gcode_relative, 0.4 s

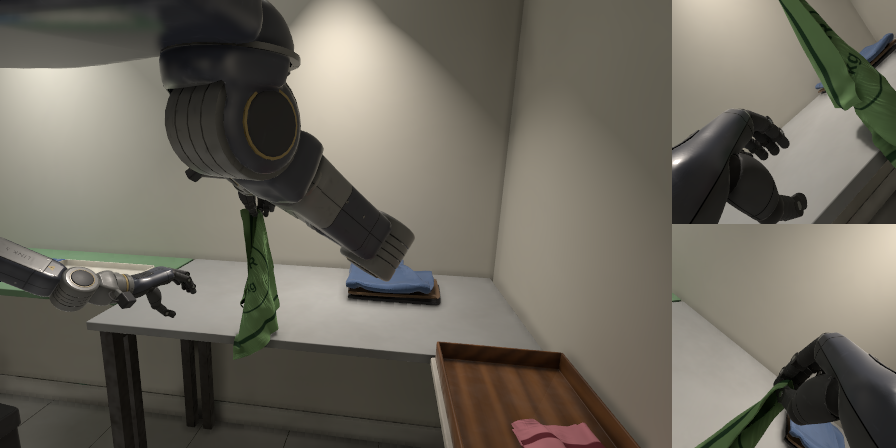R 559 13 1091, 45 13 -88, 85 24 47, 0, tips 15 51 119, 19 58 126, 3 55 125, -12 51 122, -27 52 109. L 479 176 877, 57 -20 -80, -75 27 -60, 54, tips 15 -12 124, 21 -81 125, 4 -81 125, -13 -82 121, -28 -84 109. Base. Camera -263 -401 1259, 95 24 -21, 25 -97 2

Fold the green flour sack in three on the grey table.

T1 G91 G1 X14.8 Y1.1 Z-8.1 A-0.1 B0.1 C0.9 S0.0
T2 G91 G1 X0.0 Y0.0 Z0.0 A0.0 B0.0 C0.0 S54.6
